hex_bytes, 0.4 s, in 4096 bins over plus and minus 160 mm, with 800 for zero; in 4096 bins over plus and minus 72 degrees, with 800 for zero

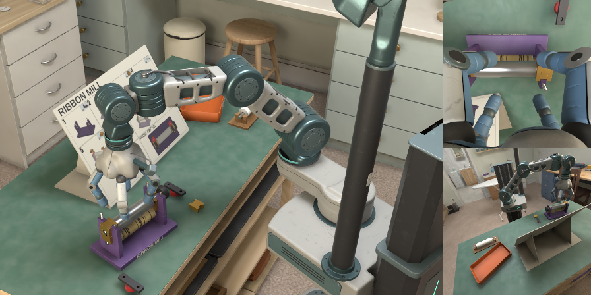R -205 935 1074, 1 100 0, -99 1 -10, 81, tips 0 -50 158, 50 0 158, 0 50 158, -50 0 157. Base. Camera 1090, 1 59 81, 100 -2 0

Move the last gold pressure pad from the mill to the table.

9499AD8A08008008007E1800800800800800800800800800800800800800800800
